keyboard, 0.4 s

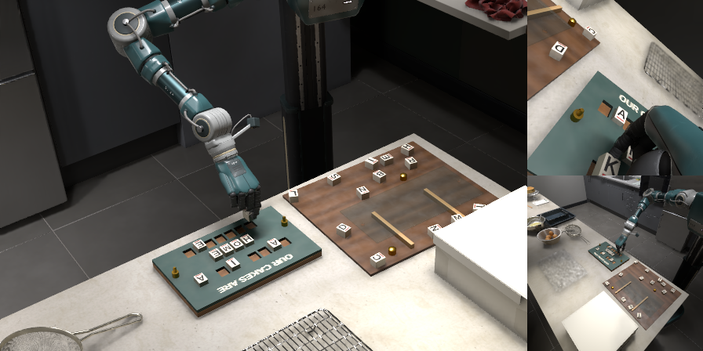R -119 1202 1597, 1 100 0, 55 -1 -83, 13, tips 15 27 124, 15 65 126, 6 45 63, -10 42 56, -22 42 51. Base. Camera 1268, -4 57 82, 100 7 0

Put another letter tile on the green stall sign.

> f12 s2 e1 x13
